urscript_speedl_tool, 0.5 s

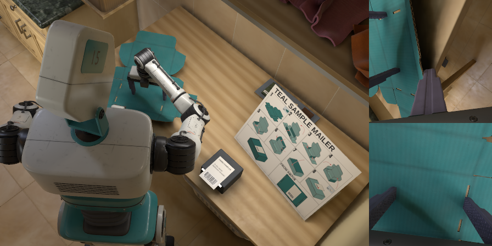R -123 1415 940, 1 100 5, 98 0 -21, 128. L -214 1407 821, 13 77 63, -17 64 -75, 0. Base. Camera 1430, 2 87 49, 100 -2 0

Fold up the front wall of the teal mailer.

speedl(in_tool([0.000, 0.000, 0.000, 0.00, 0.00, 0.00]), a=5) # right
rq_move(1) # right
speedl(in_tool([-0.002, -0.093, -0.005, 0.17, 0.02, 0.00]), a=5) # left
rq_move(254) # left
set_base([0.000, 0.000, 0.000])
